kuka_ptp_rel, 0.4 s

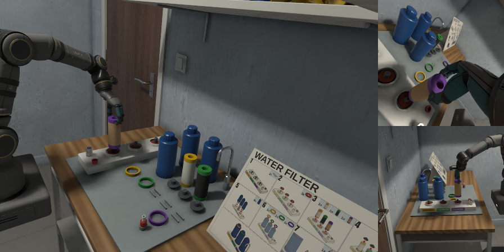R joints -31 14 -7 97 -34 82 114, 448 69 210, 0 0 -100, 17 -99 0, 42, tips 12 11 104, 20 66 105, 5 66 105. Torso joints 508. Base. Camera 66 -805 608, 61 69 -39, 78 -62 12

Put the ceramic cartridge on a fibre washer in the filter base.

PTP_REL {A1 -0.67, A2 2.25, A3 0.58, A4 -2.40, A5 0.40, A6 0.82, A7 0.89}
GRIP(26.9)
